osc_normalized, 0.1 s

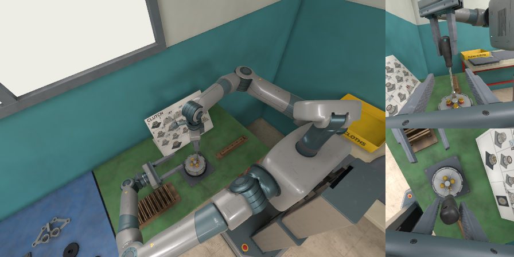R 427 222 270, 0 0 -100, 85 -53 0, 44. L 430 348 231, -5 -100 -3, -100 5 0, 70. Base. Camera -1 473 1065, 53 -30 -80, -57 -82 -8

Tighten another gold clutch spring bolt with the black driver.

[-0.002, 0.000, 0.000, -0.001, 0.000, 0.129, 0.31, 0.000, 0.000, 0.000, 0.000, 0.000, 0.000, -0.10, 0.000, 0.000, 0.000]
